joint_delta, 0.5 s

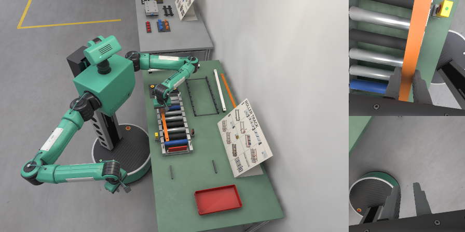R joints 95 80 -83 109 -85 100 -149, 489 -479 192, 0 0 -100, -2 -100 0, 22. L joints 87 32 -80 127 93 -99 44, 409 78 155, 0 0 -100, -78 -63 0, 19. Torso joints 604. Base. Camera 908 -717 1350, -28 54 -80, 87 49 3

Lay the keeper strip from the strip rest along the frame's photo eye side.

L490491490507486506505481 B500500500
